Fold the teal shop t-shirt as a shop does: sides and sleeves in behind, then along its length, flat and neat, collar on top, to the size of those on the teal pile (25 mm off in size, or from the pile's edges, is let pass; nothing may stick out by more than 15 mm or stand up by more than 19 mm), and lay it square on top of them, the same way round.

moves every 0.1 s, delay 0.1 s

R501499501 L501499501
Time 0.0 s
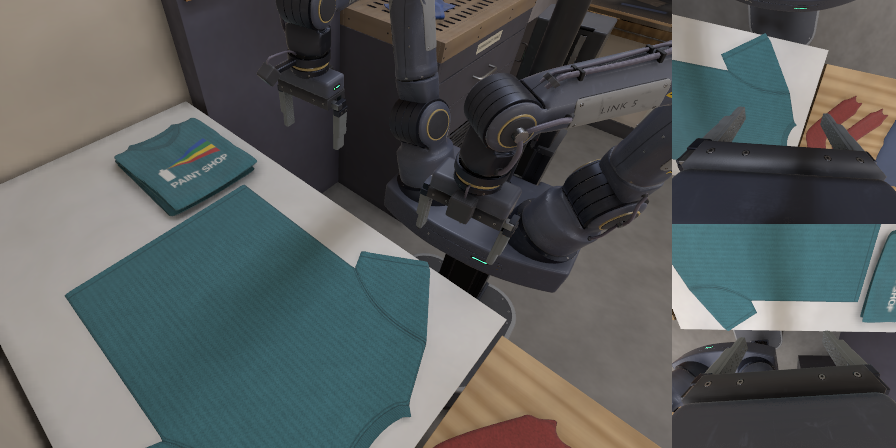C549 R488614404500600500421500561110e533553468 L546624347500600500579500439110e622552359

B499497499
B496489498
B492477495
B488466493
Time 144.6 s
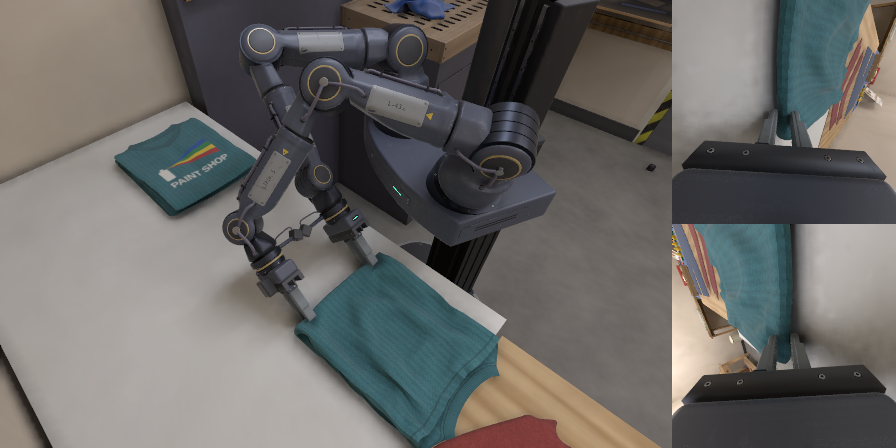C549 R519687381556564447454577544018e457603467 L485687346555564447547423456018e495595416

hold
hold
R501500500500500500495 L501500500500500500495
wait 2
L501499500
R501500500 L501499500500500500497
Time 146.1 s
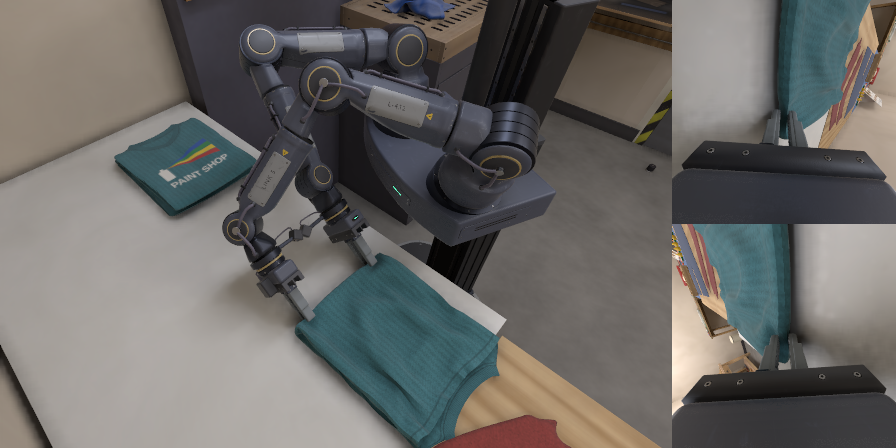C549 R519688381556564447454577544013e457603467 L485687346555564447546423456011e495595416

hold
L501500500500500500497
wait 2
L501499500500500500509
hold
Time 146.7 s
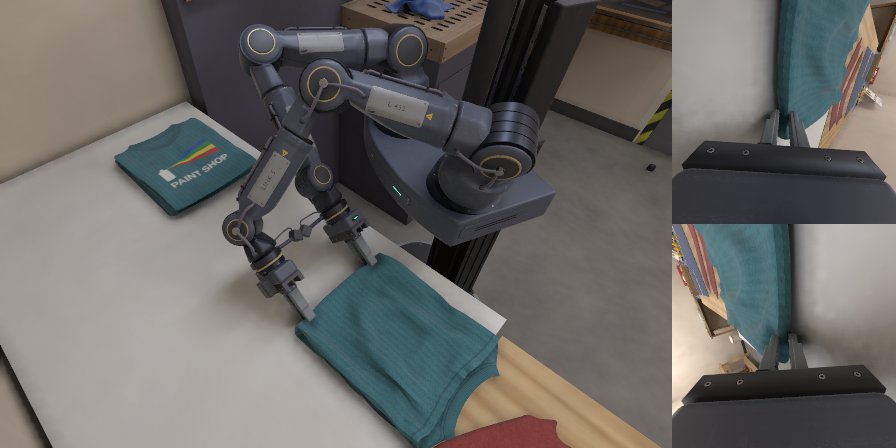C549 R519688381556564447454577544013e457603467 L485687346556564447546423456011e495596416

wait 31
R501499500500500500493 L501500500500500500493
R501500500500500500493 L501500500500500500493
R501500500500500501493 L501499500500500501493
hold
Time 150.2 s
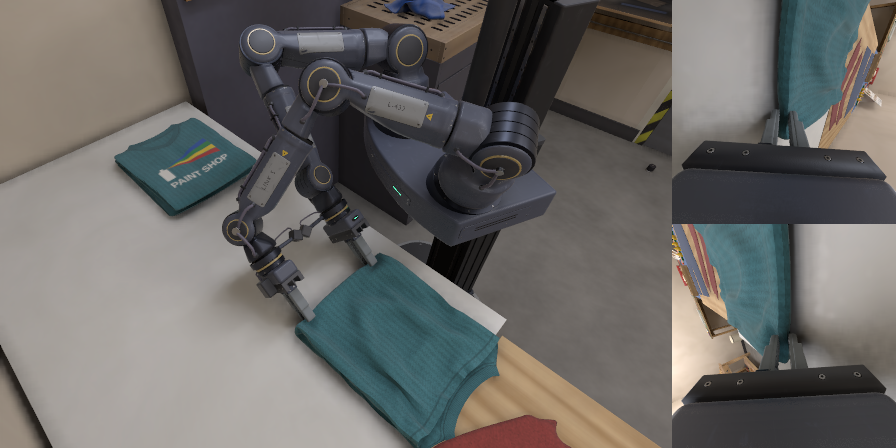C549 R519688381556564447454577544013e457603467 L485687346556564447546423456012e495596415

R501499500500500500494 L501499501500500500500
hold
L501500500
hold
R501500500500500500490
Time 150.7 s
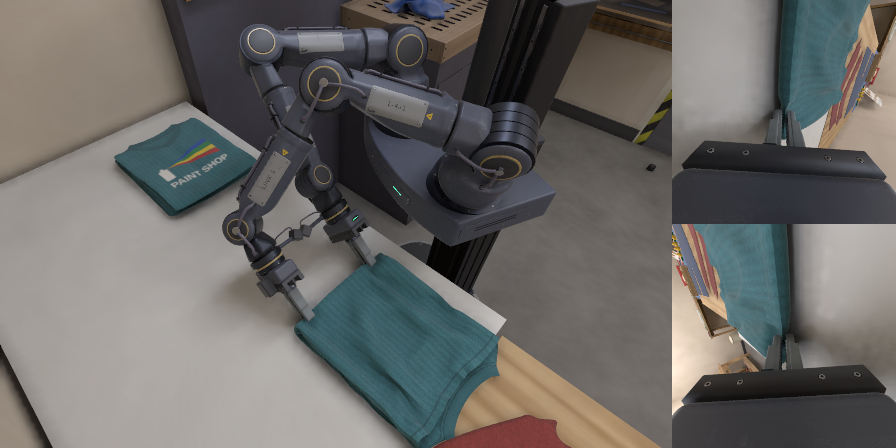C549 R519688381556564447454577544006e457603467 L485687346556564447546423456006e495595416

hold
hold
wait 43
R501497501500500501500 L501497500501500501500
R501494501501500502500 L501494500
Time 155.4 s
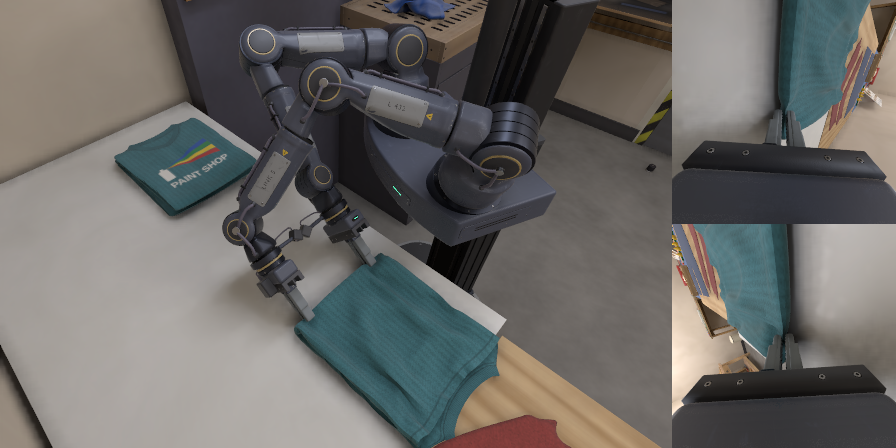C549 R519688381556564447454577544005e457603467 L485687346556564447546423456006e495596416

R501492500502500502500 L500492500502500502500
R501491500502500502500 L500492500502500502500
R501490501502500503500 L500491501502500503500
R501490501502500503500 L500489501502500503500
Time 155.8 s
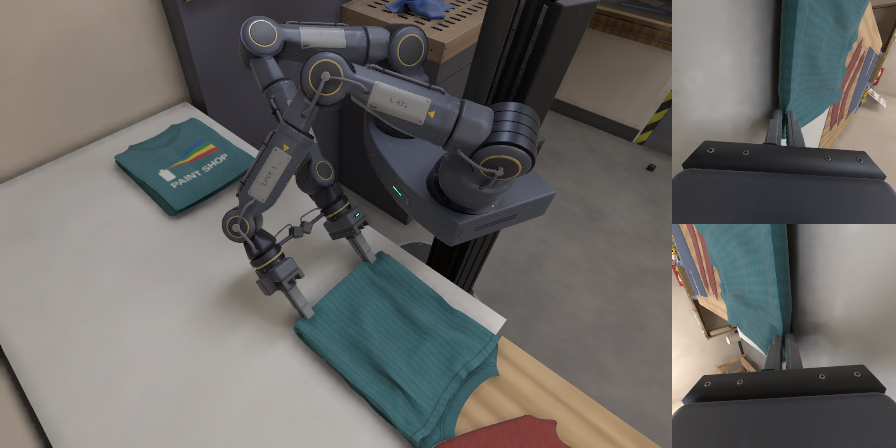C549 R519685381554566448452575546005e459597466 L485685346554567449548425454006e496592415

R501489501503500503500 L501488500503500503500
R501487501503500503500 L501487500503500503500
R501485501504500504500 L500486500504500504500
R501485501504500504500 L500485500504500504500
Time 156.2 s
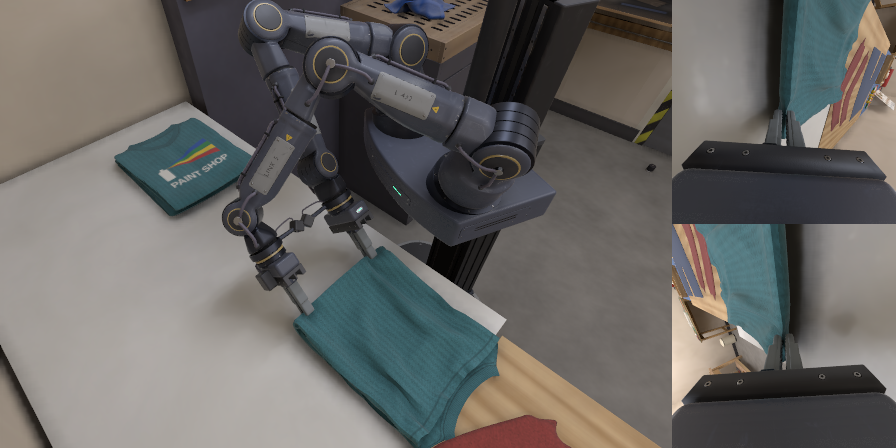C549 R519680382551571451449571548005e462588463 L485680346551571451551429451006e498585414

R501484500504500505500 L501484500504500505500
R500483501505500505500 L500483501504500505500e508481498
R501482501505500505500 L500482501505500505490
R501482501505500506500 L501482500505500505500
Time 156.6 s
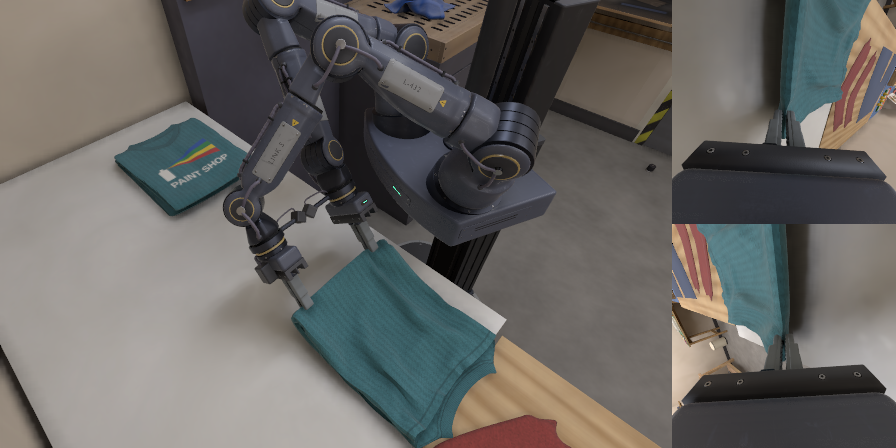C549 R519673382546577456444564553005e468574459 L484673347546577456556436447006e501576413

R500481500505500506500 L501481500505500506500
R500480501506500506500 L501480500505500506500
R500480501506500506500 L501480501506500506500
R501480501506500507500 L500480501506500506500
